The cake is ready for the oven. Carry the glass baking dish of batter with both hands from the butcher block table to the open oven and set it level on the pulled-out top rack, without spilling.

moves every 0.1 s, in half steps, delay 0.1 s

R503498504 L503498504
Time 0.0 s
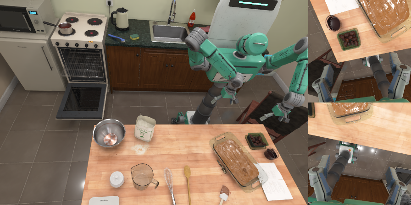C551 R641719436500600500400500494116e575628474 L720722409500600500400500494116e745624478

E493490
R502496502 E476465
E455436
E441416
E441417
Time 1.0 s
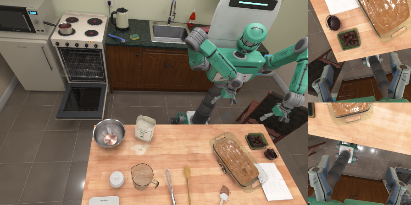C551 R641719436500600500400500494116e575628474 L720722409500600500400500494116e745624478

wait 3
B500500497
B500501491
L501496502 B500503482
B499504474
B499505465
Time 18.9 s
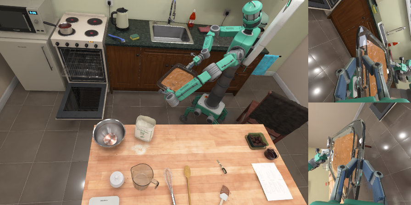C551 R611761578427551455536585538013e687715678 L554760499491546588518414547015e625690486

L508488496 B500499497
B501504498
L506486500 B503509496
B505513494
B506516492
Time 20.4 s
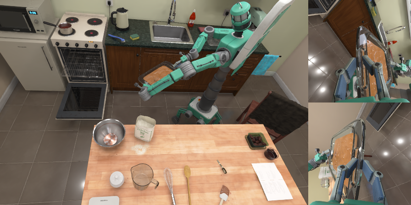C551 R573761576421552467542585532013e661715663 L505761507504546589525413544015e570691483

B521553472
B522556471
B522558470
B523560469
L510484499 B524561468
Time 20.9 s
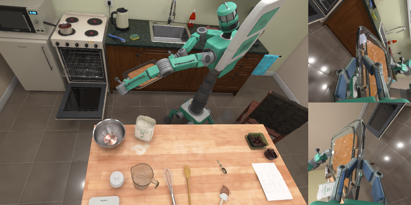C551 R546761577418552475545585528013e644715657 L471761515513546588529413541015e538691485

B525563467
B525564466
B526565466
L512482500 B526566466
L512482499 B526566465
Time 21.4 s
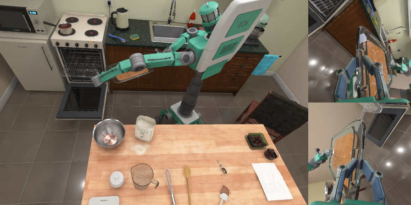C551 R512761583416552486548585522013e619715649 L430761531524546586534413537015e492690492

L514482499 B526566465
B526566465
B526566466
L514480498 B526565466
B526565466
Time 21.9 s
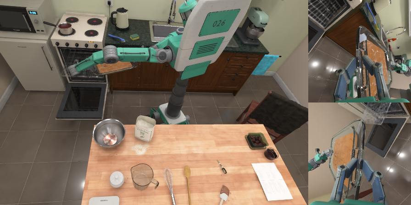C551 R474761595414552498551585515013e587715645 L385761555536546581539413532015e436689510

L514480499 B525564467
B524562468
B524560468
L517480495 B523559469
B522557470
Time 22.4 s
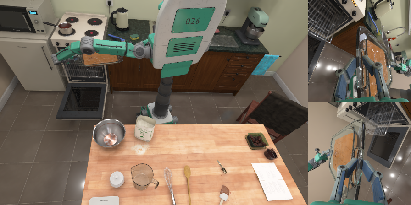C551 R445761608415552508552585509013e567715645 L353761579545546577542413527015e403688526

L518482496 B521554471
B521552473
B519550475
B518547476
B517543477
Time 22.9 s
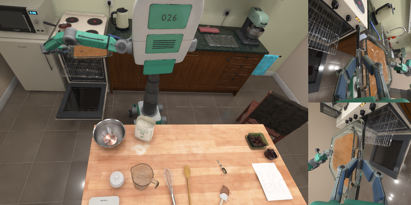C551 R420761624416551517553585503013e545715647 L325760604553546571545414522015e369687546

L516482492501500502500 B515540479
B514537481
B513534482
L517482493 B511530484
B509526486
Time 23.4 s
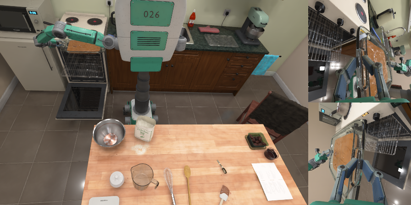C551 R402761638418552524553585499013e527715651 L305760626559546567547414518015e343687566

B508522489
B507518491
B506514492
L518482494499500503500 B504510494
B502506497
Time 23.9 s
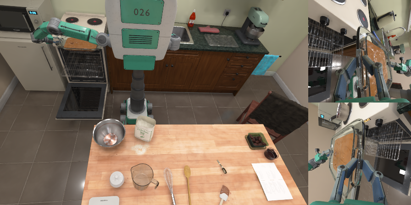C551 R394761644419552527553585497013e521715652 L297761636561546565547414517015e334687573

hold
L517480490
hold
hold
hold
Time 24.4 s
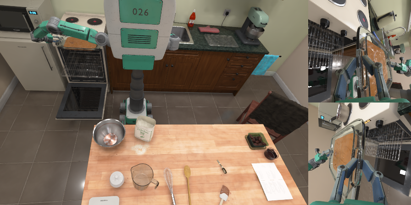C551 R394761645419551527553585497013e520715653 L297760638561546564548414517015e333687575

hold
L511486491
hold
hold
hold
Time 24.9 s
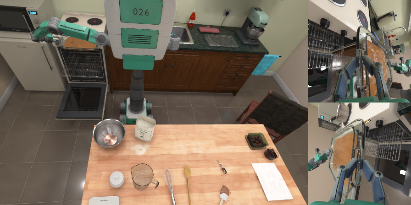C551 R394761645419552527553585497013e520715653 L297760638561546564548414517015e333687574

R509488495 L514484492 B500501500
B502508500
B504521501
B506534501
L492500495 B508544501
L485504495500498500500 B509550502
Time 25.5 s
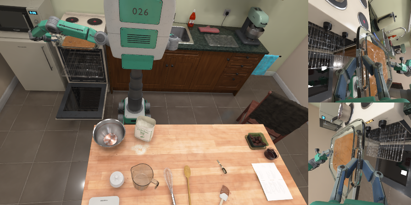C551 R388760646418551527552585497013e511715653 L291758638561547564549414517015e324689575

L488498496 B510550502
B509545501
B507536501
B504523501
R533480497 B502509500
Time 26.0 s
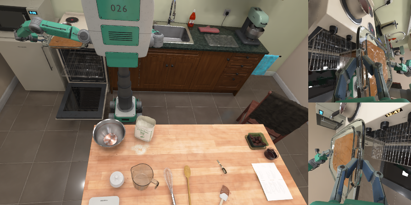C551 R354762648419553527554584497013e483715656 L257763640562545564546413517015e296689577

L534464491
L540462493499500505500
L534470494
L520482495
hold
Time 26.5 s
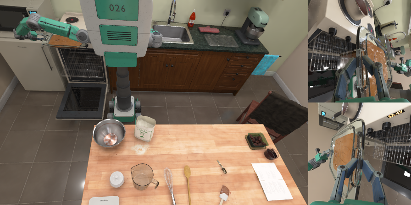C551 R359760648418551526552585497013e485715658 L262759640561547564548414517015e297685578

hold
L504492491
L508488490
L514484492501500502500
R513486495 L517482493 B500500500
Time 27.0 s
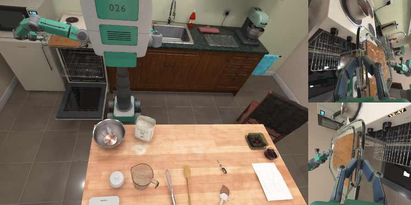C551 R356761648419552527553585497013e483715657 L259761640561546564547414518015e296687577

R514490496 L518484494
R510498497e487506494 L514492492e497528502
R507506496e485518490 L511502491e495540503
R507512496e486520492 L510508494e497546499
R507516496e486522492 L510510494e497548499
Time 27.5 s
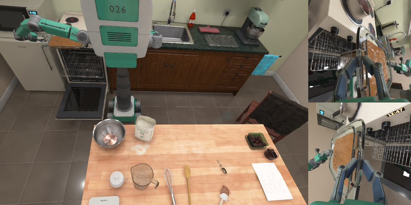C551 R357764648419552527553585497013e483719657 L260763640561546565547414517015e296691578

R509524495e487530494 L512520493e495554499
R509528495e488536491 L512524493e497560499
R507536496e488542491 L512530493e497566499
R507542496e488546491 L509538492e496572498
R507540496e488544491 L510536494e496572498
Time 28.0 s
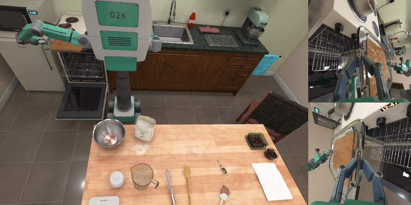C551 R357774648419552527553585497013e483728657 L260773640561546565547414517015e296700577

R507536496e489540493 L511532491e496566498
R509534495e489540493 L512528493e497562499
R510530497e490540494 L512524493e497560499
R510530497e490540494 L512524493e497558499
R508534498e489540493 L510528494e497562499
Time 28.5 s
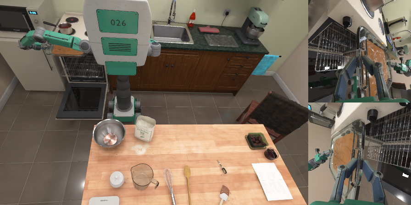C551 R357788648419552527553585497013e483743657 L260788640561546565547413517015e296716577

R507532496e489538493 L510526494e497562499
R507532496e489538493 L509526492e497560499
R509528495e490536494 L511524491e497558499
R509530495e490538494 L512524493e499558498
R510532497e490540494 L510528494e497562499
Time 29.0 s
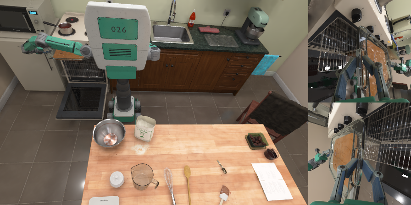C551 R357799648419552527553585497013e483752656 L260798640561546565547414517015e296725577

R508532498e490538494 L510526494e497560499
R507532496e490538494 L509526492e499560498
R507532496e490540494 L509528492e497562499
R507534496e490542494 L510530494e497564499
R508534498e490540494 L510530494e497562499
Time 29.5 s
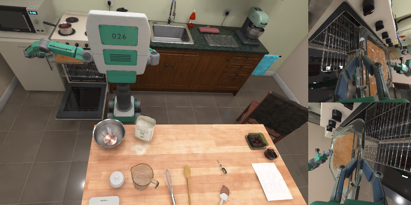C551 R357811648419552527553585497013e482765656 L260810640561546564547414517015e296738577

R507534496e490542494 L509530492e497560499
R507532496e490540494 L509528492e499560498
R507532496e490540494 L509526495e499560498
R507532496e490540494 L509526495e499558498
R507534496e490542494 L509530492e497560499
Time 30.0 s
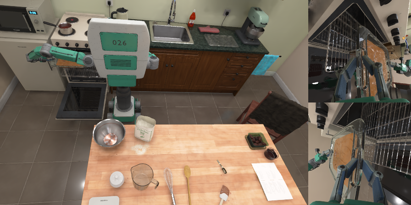C551 R357825648419552527553585497013e482780656 L260824640561546564547414517015e296753577

R507532496e491540496 L509528492e497558499
R508534498e491542496 L508530493e499560498
R508534498e491540496 L509528495e497560499
R508536498e492540495 L508530493e499560498
R507532496e492540495 L508528493e499558498
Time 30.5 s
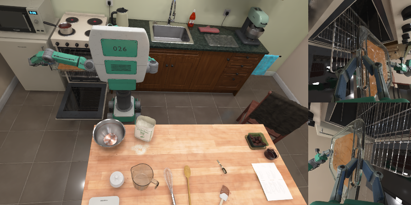C551 R357837648419552527553585497013e482792656 L260837640561546564547414517015e296765577

R507532496e492540495 L508528493e499558498
R508532498e492540495 L509526495e499558498
R506530499e492538495 L509524495e499554498
R506524499e492534498 L508520493e500550500
R507516496e491526496 L508512493e498544501
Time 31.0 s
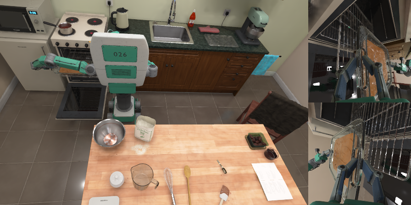C551 R357849648419552526553585497013e482804656 L260848640561546565547414517015e296777577

R507508496e491518496 L509504495e498536501
R507502496 L509498495
hold
hold
R505492497
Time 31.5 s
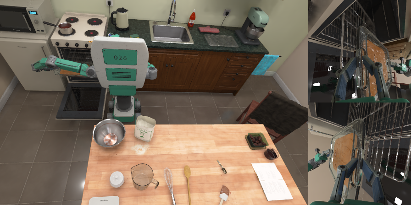C551 R357853648419552527553585497013e482807657 L260852640561546564547413517015e296780577

hold
hold
R507490500 L507486496
R512490509 L513486506
R517490520 L517486518
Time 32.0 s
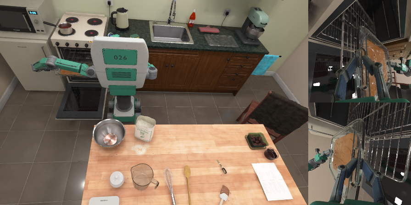C551 R357853649419552526553585497013e483807657 L260853641561546565547413517015e296780578

R522492538 L524486537
R528496551 L529490550
R534500561 L532494558
R534502561500504500500 L533496560
R531508556 L528504555
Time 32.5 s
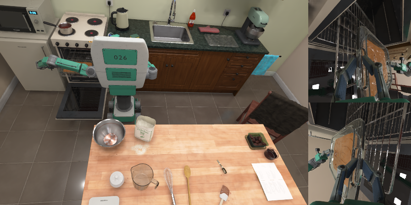C551 R363855662418551526553585497013e489806660 L266854654561546564547414517015e296781581

R528514548 L525512546
R520518530 L516516528499498503500
R514518515e494526494 L511514510
R508512502e493524492 L506510499
R508506498e489514493 L504504495
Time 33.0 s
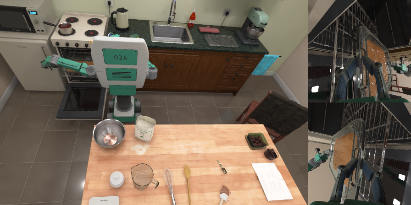C551 R367862672418552526553585497013e494809662 L270861664561546564547414517015e297786589

R505502497e484504493 L501498495
R505500497 L503496494
R508496498 L503492494
hold
hold
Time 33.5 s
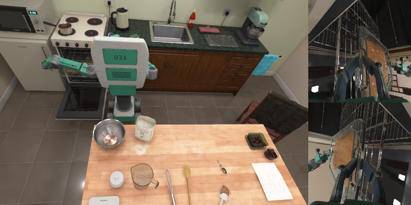C551 R367864672419552527553585496013e493811662 L270864664561546564547414517015e298789591

R503498498500500500529 L504492495501500502526
hold
hold
hold
hold
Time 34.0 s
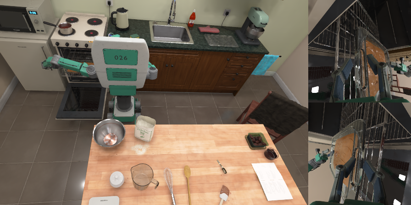C551 R367864672418551527552585496042e493811661 L270863664561546565548414517042e298789592

hold
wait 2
R503498498
hold
hold
L502494496
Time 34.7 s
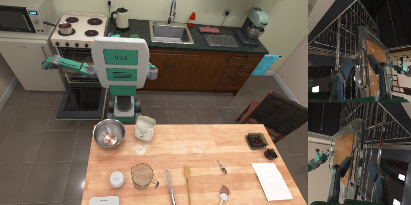C551 R367865672419552527553585496042e493812661 L270864664561546564548414517042e298790592

hold
hold
R499496498
hold
hold
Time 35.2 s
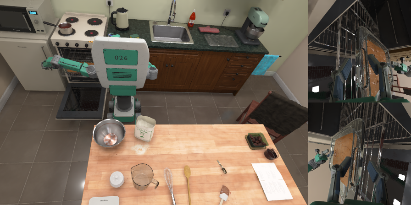C551 R367865672419552527553585496042e493812661 L270864664561546564548414517042e298790592

hold
R514492496 L498490489
R525488492 L489486481
R540482486 L476478468
R553478480 L467472457
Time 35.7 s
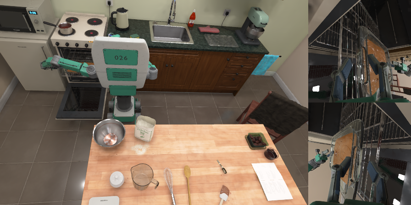C551 R371863671419552527553585496042e495811662 L267863662561546564548414517042e298790592

R567468477 L460464447
R574460475 L457456442
R564454479e554480517 L463450450
R547456482e539480512 L475450461
R532464488e521474508 L488458475
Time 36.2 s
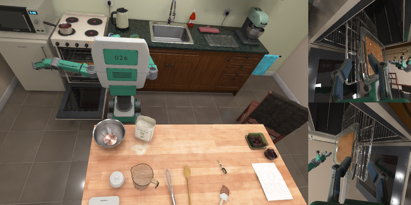C551 R389853665419552527553585496042e514806669 L254852648561547564548414517042e297794587

R519472493 L496468481
R509484495
L507490496
hold
hold
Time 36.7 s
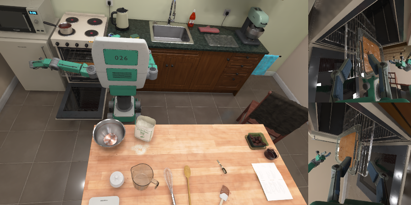C551 R391850664419552527553585496042e516803670 L253849646561547564548414517042e296794586

hold
hold
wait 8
L508494498
hold
L507494496
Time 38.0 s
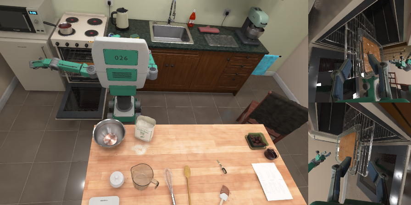C551 R391850664419552527553585496042e516803670 L253849646561547564548414517042e296794586

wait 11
L508494498
done
